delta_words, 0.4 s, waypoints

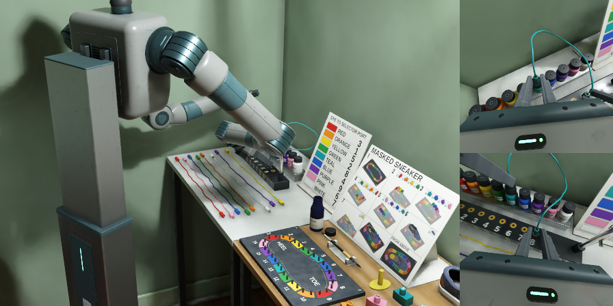R 144 930 2107, 62 66 42, 55 0 -83, 24. L 188 874 2255, 74 67 2, 3 0 -100, 21. Base. Camera 1813, 0 39 92, 100 1 0

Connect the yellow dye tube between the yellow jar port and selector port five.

R left 38 up 49 near 49 tipnear 7 ccw 9 tipleft 1 open 4 L left 109 up 97 near 2 B500500500
